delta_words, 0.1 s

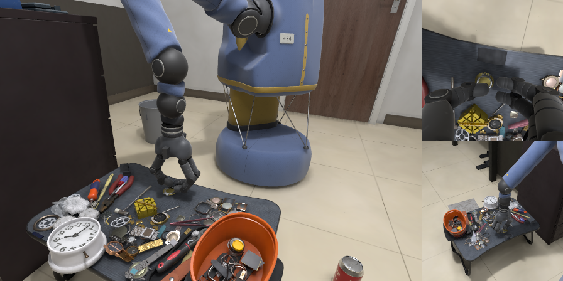R -99 433 615, 1 100 -1, 95 -1 -32, 12, tips 0 -18 158, 15 16 160, -15 17 160. Camera 717, 1 40 91, 100 -3 0

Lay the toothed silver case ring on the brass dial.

R left 1 up 19 tipaway 0 close 1t500500500i500500500m500500500
